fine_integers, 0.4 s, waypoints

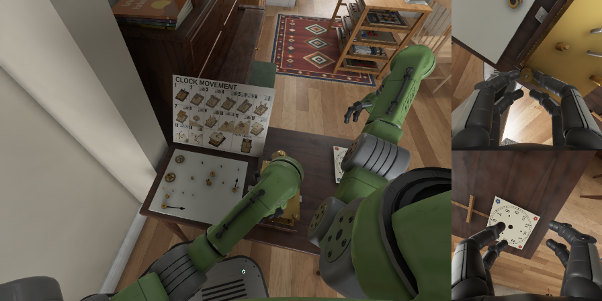R 461 -594 204, 0 0 -100, 100 0 0, 69, tips 18 -43 146, 18 43 147, -18 43 147, -18 -43 147. L 266 -180 114, 0 0 -100, 19 -98 0, 17, tips 18 16 147, 18 -18 147, -18 -13 145, -18 13 146. Base. Camera 103 -19 750, 55 -12 -82, -21 -98 0
46128,-59366,20433,-22203,-22203,-24,6938,1804,-4263,14632,1842,4275,14659,-1842,4303,14669,-1842,-4324,14692,26647,-17956,11432,31248,3010,50,1747,1833,1591,14694,1842,-1756,14675,-1842,-1255,14527,-1842,1263,14560,0,0,0

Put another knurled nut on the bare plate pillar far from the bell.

46123,-59360,20435,-22202,-22202,-31,6948,1800,-4267,14633,1842,4305,14661,-1842,4295,14676,-1842,-4369,14676,26881,-16708,11366,30220,-8476,10,259,1784,1262,14595,1842,-1263,14496,-1842,-1312,14523,-1842,1353,14515,0,16,2
